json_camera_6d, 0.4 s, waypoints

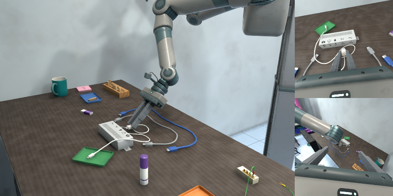R 65 -523 1512, -21 79 -58, -96 -5 28, 128. L -61 109 1218, -61 79 -11, -54 -30 79, 19. Camera 1369, 0 -93 -36
{"right": {"position": [0.065, -0.523, 1.512], "rotation": [-0.191, -0.615, -0.765, -0.958, -0.052, 0.281], "gripper": 0.128}, "left": {"position": [-0.061, 0.109, 1.218], "rotation": [-0.586, -0.539, -0.605, -0.537, -0.300, 0.788], "gripper": 0.019}}

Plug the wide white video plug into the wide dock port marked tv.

{"right": {"position": [0.065, -0.524, 1.512], "rotation": [-0.191, -0.615, -0.765, -0.958, -0.052, 0.281], "gripper": 0.128}, "left": {"position": [-0.076, 0.114, 1.208], "rotation": [-0.583, -0.538, -0.608, -0.543, -0.298, 0.785], "gripper": 0.000}}
